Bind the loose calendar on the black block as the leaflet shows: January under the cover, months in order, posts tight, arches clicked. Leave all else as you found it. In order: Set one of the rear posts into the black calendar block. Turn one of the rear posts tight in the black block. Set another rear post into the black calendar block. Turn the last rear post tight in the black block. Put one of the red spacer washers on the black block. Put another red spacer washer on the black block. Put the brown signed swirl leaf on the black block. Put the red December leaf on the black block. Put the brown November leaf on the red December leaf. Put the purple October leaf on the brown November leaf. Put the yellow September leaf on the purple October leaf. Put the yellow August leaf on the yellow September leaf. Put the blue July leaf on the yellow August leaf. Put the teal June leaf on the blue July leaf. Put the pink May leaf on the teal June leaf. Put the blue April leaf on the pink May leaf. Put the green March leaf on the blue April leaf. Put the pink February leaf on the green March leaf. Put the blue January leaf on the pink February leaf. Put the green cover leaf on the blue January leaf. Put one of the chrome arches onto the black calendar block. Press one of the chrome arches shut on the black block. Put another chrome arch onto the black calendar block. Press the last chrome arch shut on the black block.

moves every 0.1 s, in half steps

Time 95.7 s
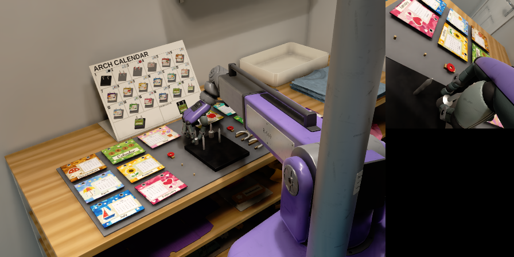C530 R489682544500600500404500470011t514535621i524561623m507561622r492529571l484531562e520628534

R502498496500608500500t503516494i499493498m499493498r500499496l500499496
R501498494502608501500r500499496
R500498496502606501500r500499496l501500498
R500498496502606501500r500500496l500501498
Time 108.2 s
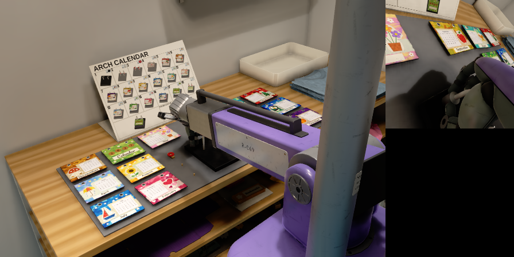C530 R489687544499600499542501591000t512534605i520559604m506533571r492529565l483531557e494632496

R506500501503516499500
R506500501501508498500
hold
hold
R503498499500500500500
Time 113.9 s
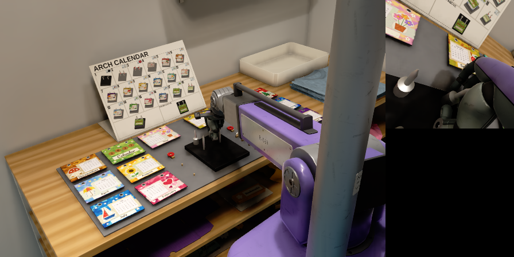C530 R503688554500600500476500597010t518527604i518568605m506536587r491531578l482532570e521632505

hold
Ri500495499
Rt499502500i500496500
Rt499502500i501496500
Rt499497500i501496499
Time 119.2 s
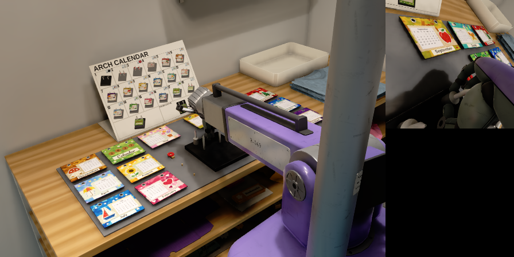C530 R503687554499600499542501591005t515529605i518565605m507532571r492529565l483531556e506632505

Rt502492500i499508500m500502509r499502509l500500505
Rt502497499i499505500m500504515l500501508
Ri500501500m500504513r499502508l500500510
Rt501502499i500499500m500504509r500501505l500501509
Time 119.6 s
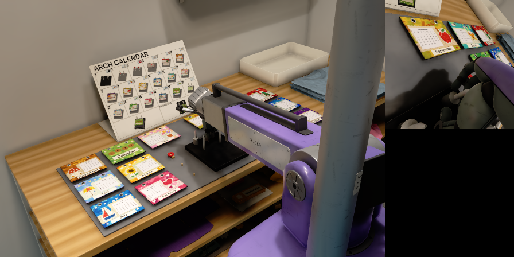C530 R503687554499600499542501591015t517524604i518571605m507536586r491531575l482531566e506632505

Rm499504509r500501503l500500505
Rr500500501l500501502
R501494498l500501502
R501484498m500501503
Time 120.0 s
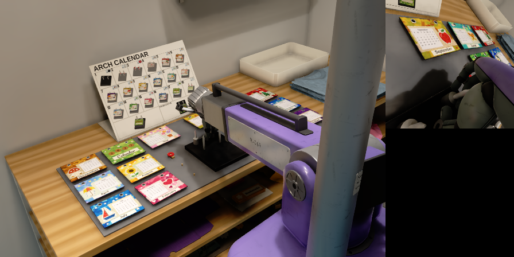C530 R503687554499600499542501591014t517525604i518570605m506539593r491531578l482532570e506631505

R501468498
R500448500m500499498
R508438506500502500500m500498497
R524442519501504498500
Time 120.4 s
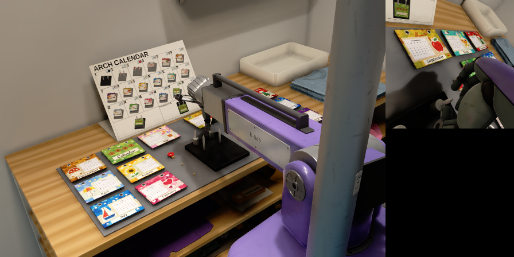C530 R504676555500600499543501590014t517525604i518570605m506538592r491531578l482532570e506624505

R543464535504508497500m500498497
R560496553505512498500
R566522559505514498500m500499497
R562536554506514496500
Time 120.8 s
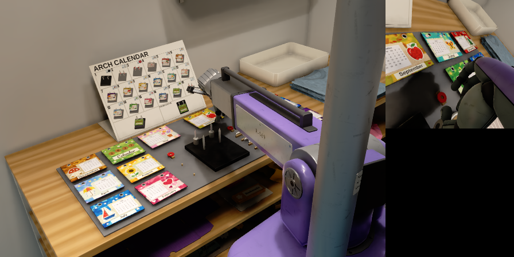C530 R516676566501600502550498586013t517525604i518570605m506537588r491531578l482532570e512623514

R549536541505510496500m500500498
R530530525504506497500
R516518513
R507508504
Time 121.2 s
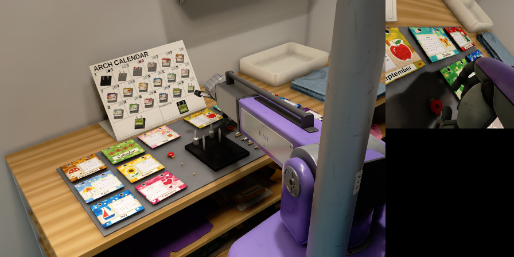C530 R522682571503600504554496584013t517525604i518570605m506537587r491531578l482532570e516629520

hold
hold
hold
R501506498500504500500
R501516498500508500500
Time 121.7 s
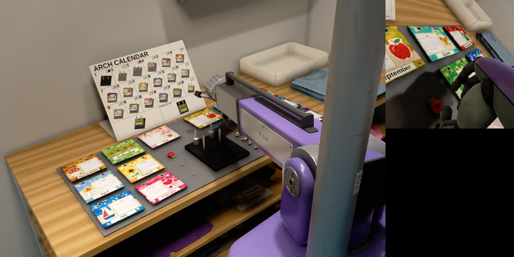C530 R522683571503600504555495583013t517525604i518570605m506537587r491531578l482532570e516630520

R501530498499512502500
R503538499499514502500
R503534499
R501526498500504500500
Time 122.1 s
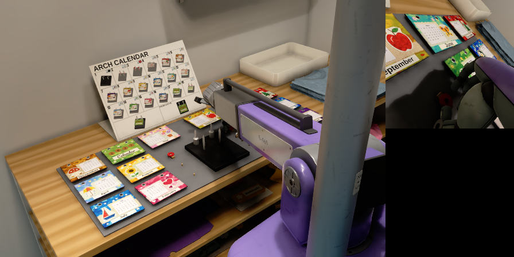C530 R522691571502600503561496579013t517525604i518570605m506537587r491531578l482532570e515636521

R501512498
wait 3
Rt500503500i500497500
Rt500505500i500495500
hold
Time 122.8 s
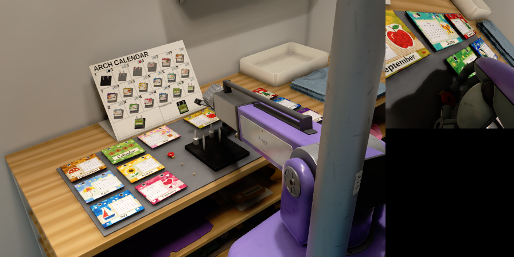C530 R522692571502600503561496579009t517528604i518568605m506537587r491531578l482532570e515637521

Rt500503500i500495500
Rt500502500i501495499
Ri501495499
Rt500499500i500499500
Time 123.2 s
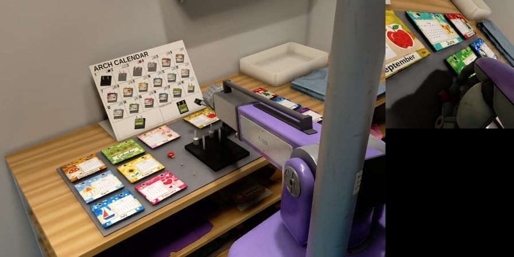C530 R522692571502600503561496579004t517531604i519562605m506537587r491531578l482532570e515637521

Rt500500499i500499499m500499498r500500498l501500499
Rt500501499i500497499m500498496r500499496l501500497
Rt500502499m500498496l501499496
Rm500498496r500499496l501499497
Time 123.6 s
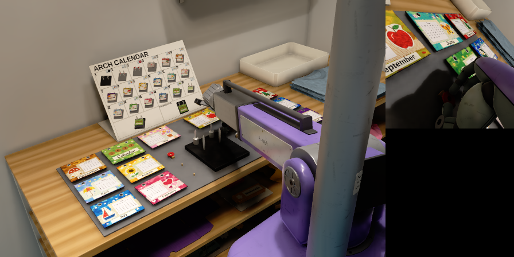C530 R522692571502600503561496579003t517531604i518561605m506535584r491531576l482532567e515637521

Rm500499496r500499496l501500498
Rr500499496l501500498
R501498498m500500497
R501486498
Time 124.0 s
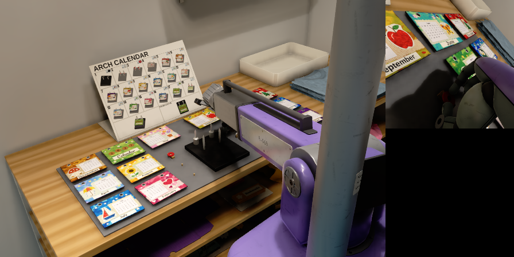C530 R522691570502600503561496579002t518531604i518562605m506534579r492529572l483531564e515637521

R500470496
R492450476500502500500
R480438451500506500500
R471434429500508500500
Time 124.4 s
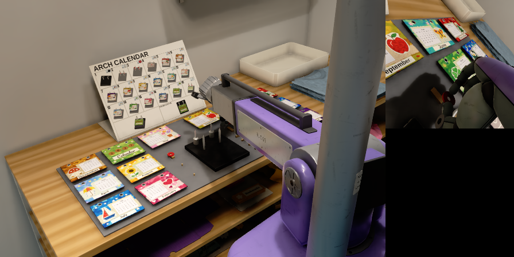C530 R520681564502600503563496577002t518531604i518562605m506534579r492529572l483531564e513629517

R466436417500508500500
R464448412500508500500
R466466417498508499500
R474484437498506499500
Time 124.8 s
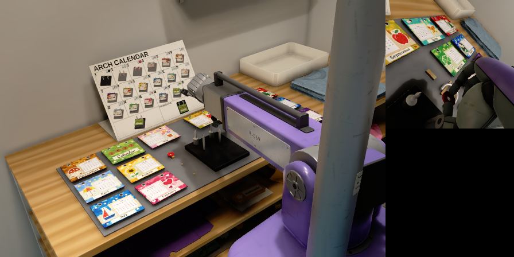C530 R512672547503600503568496574002t518531604i518562605m506534579r492529572l483531564e506620501

R484498460499504502500
R494502481
hold
R500500500498500499500
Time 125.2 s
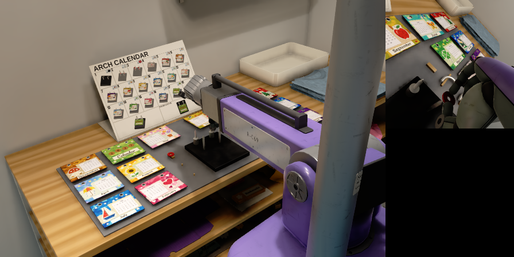C530 R511672543502600503569496573002t518531604i518562605m506534579r492529572l483531564e505620496

hold
Ri501496498r500500498
R501498498501500498500
R498500499504500497500
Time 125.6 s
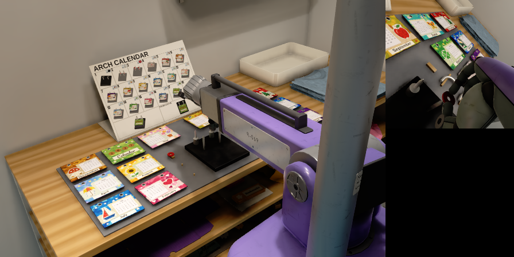C530 R511672543504600503569495573002t518531604i519562605m506534579r492529572l483531563e504620497

R498502499507500495500
R498504499508500493500
R501506498509500491500
R500506500509500491500
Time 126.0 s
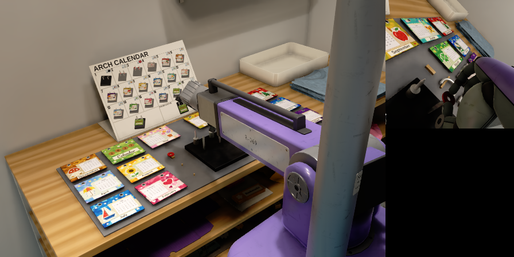C530 R511673544509599509568487572002t518531604i519562605m506534579r492529571l483531563e502623495

R498508499509500491500
R498510499508500493500
R501516498
R503522499
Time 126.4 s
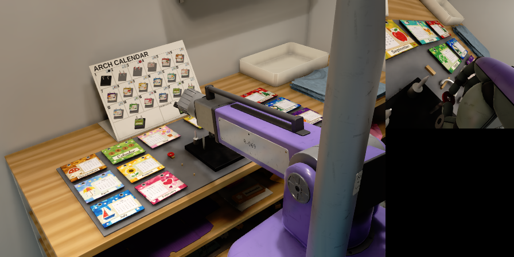C530 R510676544513598513567481572002t518531604i519562605m506534579r492529571l483531563e500627493

R503532499
R500546500
R500550500
R500540500
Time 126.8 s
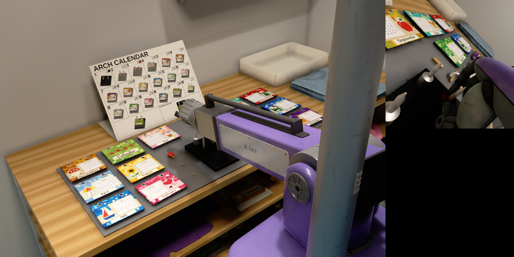C530 R510686544513598513567482572001t517532603i519561605m506534579r492529571l483531563e500634493

R501526498
R501510498
R501502498
hold
hold
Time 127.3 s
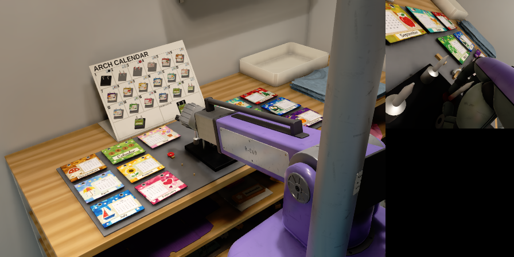C530 R510688544513598513567482572001t518532603i519561605m506534579r492529571l483531563e500637493

Ri500498499r500500499
Ri500499500r500499500
Rt500499500i500501500r499500500
Rr500500499
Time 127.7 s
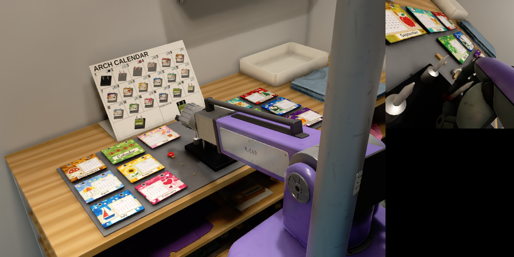C530 R510688544513598513567482572001t517532603i519562605m506534579r492529572l483531563e500637493

Rt500498500i500501500r500500499
Rt500498500i500502500
Rt499494502i499505501r500501500
Rt499491501i499508500m500501503r500501503l500500502
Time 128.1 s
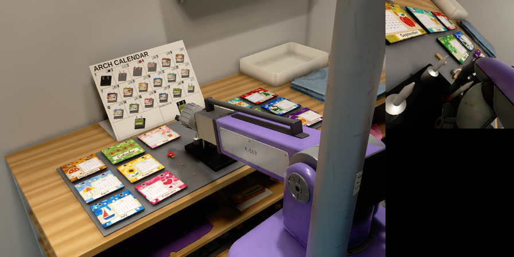C530 R510688544513598513567482572005t517529603i518564605m506534579r492529572l483531563e500637493

Rt499491501i499506500m500501505
Rt499493500m500501506r500501503l500500502
Rt500496500m500501505r500501503l500500502
Rm500501503l499501505
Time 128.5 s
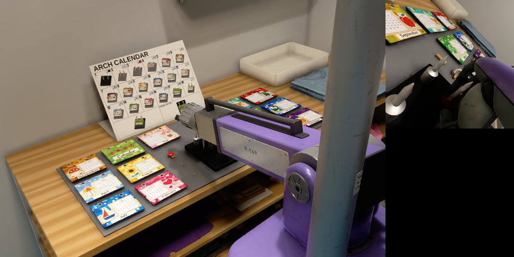C530 R510688544513598513567482572017t516521605i518570605m506535585r492531576l483531566e500637493

R502494501m500501502
R500484500r500500501
R501466498t501500499
R501446498t501503499
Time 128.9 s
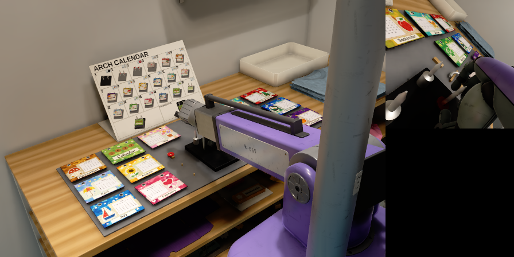C530 R510683544513598513567482572017t517521605i518571605m506536586r492531578l482532570e500634493

R493436496t501504499
R479438493499496502500t500503500
R453452487496490503500t500502500
R425474479495484504500
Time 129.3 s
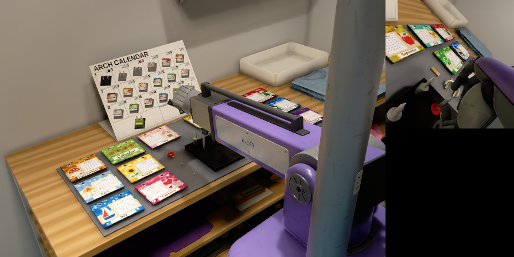C530 R503672542511599512564484575013t517525604i518571605m506536586r492531578l482532570e497624491

R409494476495482506500
R403506475492480507500
R403514475492480507500
R405522476493480505500
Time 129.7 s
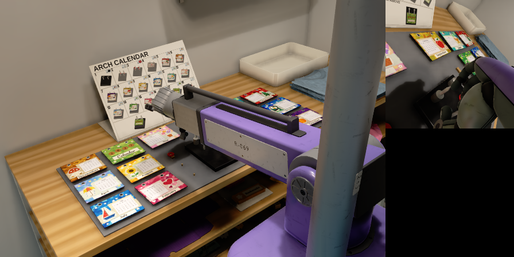C530 R483674536506599508554490584013t517525604i518571605m506536586r492531578l482532570e485623487

R415530477493482505500
R427536480493486505500
R445532485494488504500
R464524491496492503500
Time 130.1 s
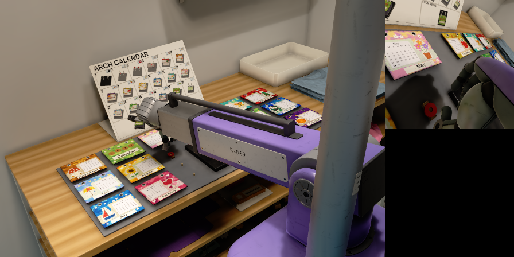C530 R468681532503600504545495589013t517525604i518571605m506536586r492531578l482532570e474627485

R483516494
hold
hold
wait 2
R502498501
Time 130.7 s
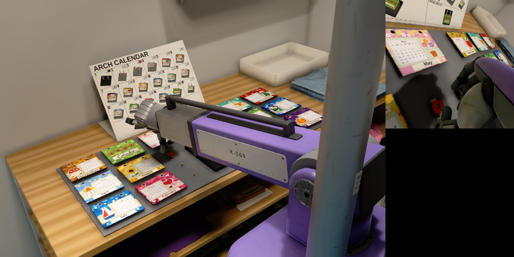C530 R466683532502600504545495589013t517525604i518571605m506536586r492531578l482532570e473629485

R504498502
hold
hold
hold
R502502501500504500500
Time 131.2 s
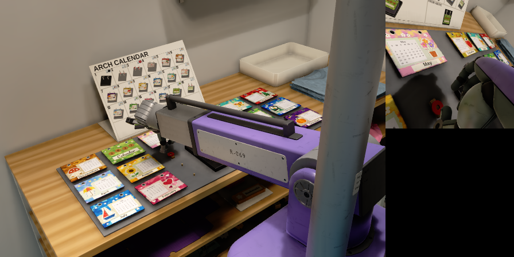C530 R467683532502600504545495589013t517525604i518571605m506536586r492531578l482532570e473629485

R503506499499508502500
R503514499499514502500
R505520498500520500500
R505524498500522500500
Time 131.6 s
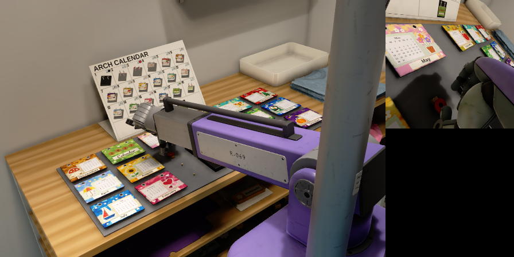C530 R467686532502600504555496584013t517525604i518571605m506536586r492531578l482532570e471632486

R505526498500520500500
R503526499500512500500
R503524499
R503514499
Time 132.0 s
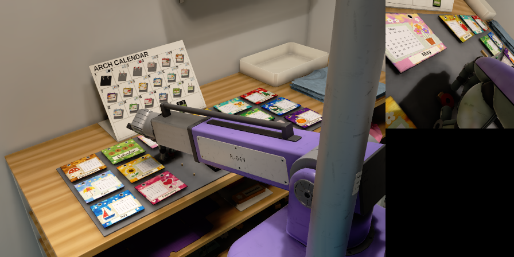C530 R468692532502600504561496579013t517525604i518571605m506536586r492531578l482532570e469636488

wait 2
Rt500501500i500498500
Rt500504500i500495500
Rt500504500
Rt500504500i501495499
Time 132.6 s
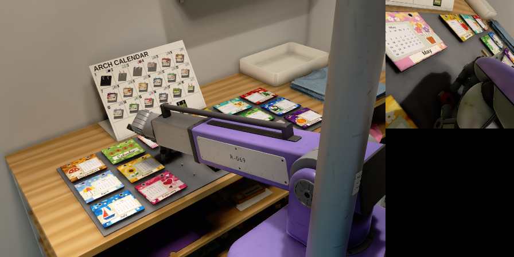C530 R468692532502600503561496579008t517528604i518567605m506536586r492531578l482532570e469637488

Ri501495499
Rt500502500i501495499
Rt500502500i500495499
Rt500499499i500499499
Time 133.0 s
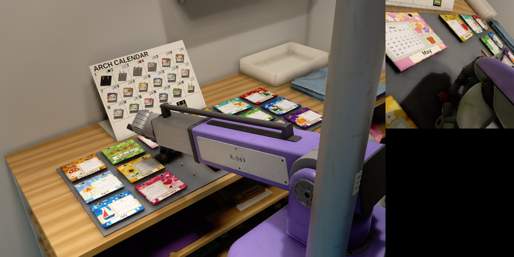C530 R468692532502600503561496579003t517531604i519562605m506536586r492531578l482532570e469637488

Rt500500499i500499499m500499497r500499497l501500498
Rm500498496r500499496l501500497
Rt500503499i500497499m500498496r500499496l501499496
Rm500499496r500499496l501500497
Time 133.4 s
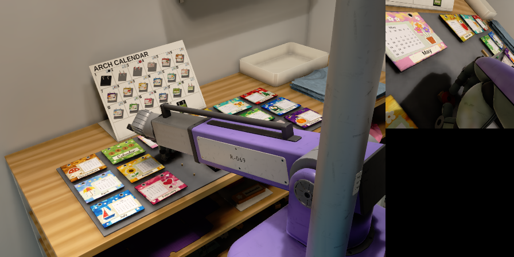C530 R468692532502600503561496579003t517530604i518561604m506534583r492530575l482531567e469637488

Rt500502499r500499496l501500498
Rm500499497l501500498
R502492501r500500497
R502480501
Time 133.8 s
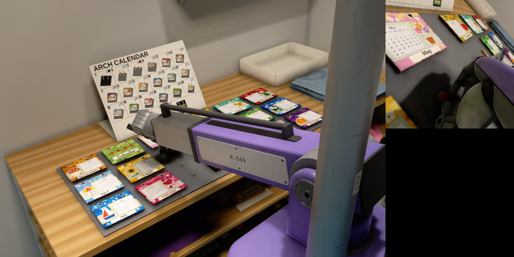C530 R468691532502600503561496579002t518531604i518562605m507534579r492529571l483531564e469637488

R516464499499502502500
R542446501499504502500
R568436503500506500500
R586436504500508500500
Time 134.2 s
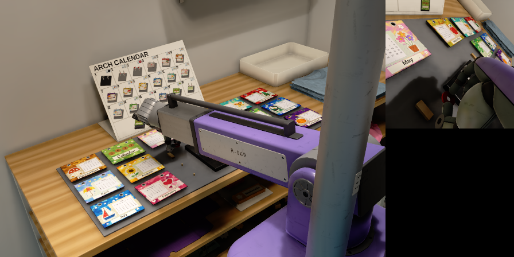C530 R475681532502600503563496578001t518531604i518562605m507533579r492530571l483531563e476628488

R593444503500510500500
R591456502500510500500
R577472504501508498500
R555490503
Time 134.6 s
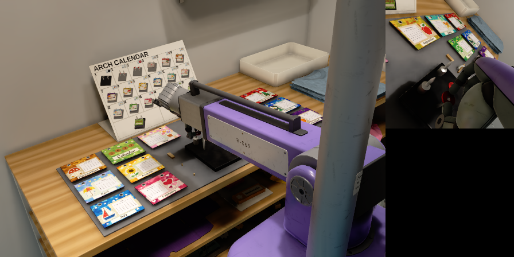C530 R493672533502600503567497574001t518531604i518562605m507533579r492530571l483531563e490620488

R530498502
R512500499498502499500
hold
hold
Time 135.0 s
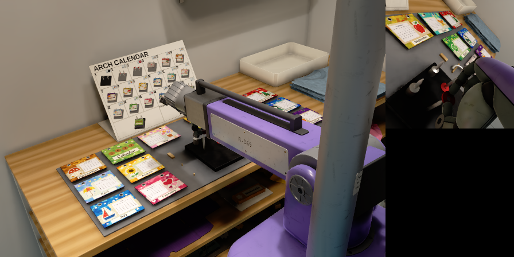C530 R497672533502600502568497573001t518531604i518562605m507533579r492530571l483531563e493620488

hold
hold
R500508500
R499516502
R499518502
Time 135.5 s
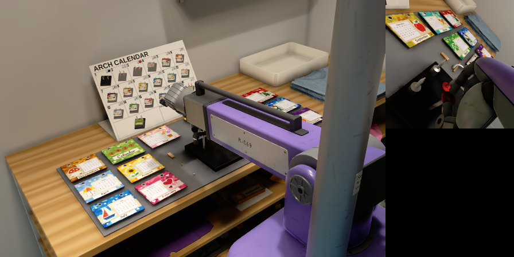C530 R496674533503600502568497573001t518531604i518562605m507533579r492530571l483531563e493621489

R500520500
R503524499
R503530499
R503538499
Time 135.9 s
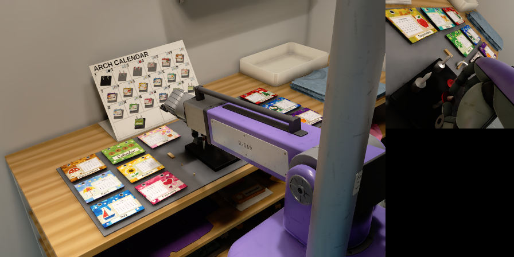C530 R496679533503600502568497573001t518531604i518562605m507533579r492530571l483531563e493626489

R500546500
R500538500
R501526498
R503512499
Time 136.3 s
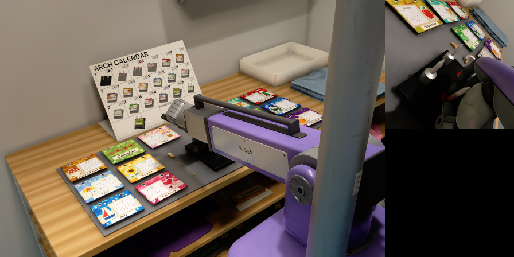C530 R496687533503600502568497573001t518531604i518562605m507533579r492530571l483531563e492633489

hold
hold
hold
Rt499500500i500498499
Rt500499500i500499500r500500501
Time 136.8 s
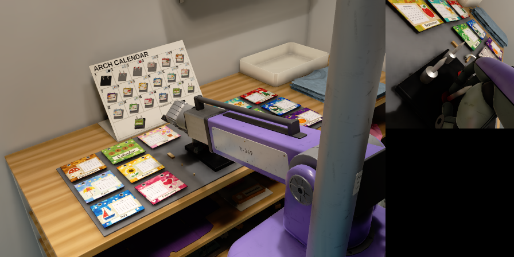C530 R496688533503600502568497573002t518531604i518562605m507533579r492530571l483531563e492633489

Ri500501500r500500501
Rr500500499
Rt500498500i499504501m500501502r500500501l500500501
Rt500494501i499507501m500501503r499501503l500500503
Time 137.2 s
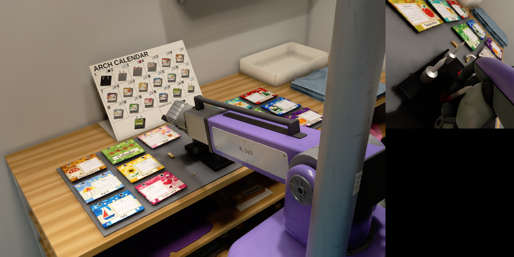C530 R496688533502600502568497573005t518529604i518564605m507534580r492530572l483531564e492633489

Ri499507501m500501504l500500504
Rt499497500m500501504r499501503l500500504
Rm500501503r500501503l500501502
Rt500500499m500501503l500501502
R500494500m500501502l500501502
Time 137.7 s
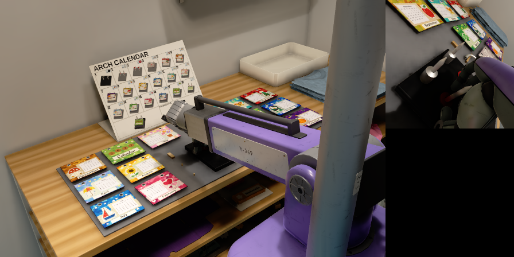C530 R496688533503600502568497573013t517525604i517570606m507535585r492531577l482532568e492633489

R500484500r500500501l500501502
R501468498l500501502
R503448499
R503436499m500501501
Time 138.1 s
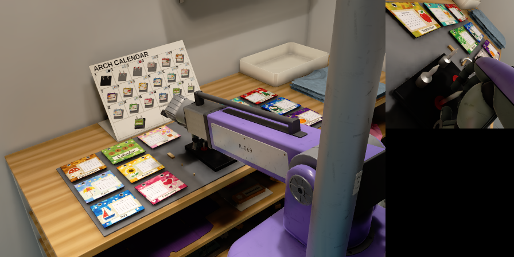C530 R496682533502600502568497573013t517525604i517570606m507536586r492531578l482532570e493628489

R503432499
R501442498
R500460500
R502478501
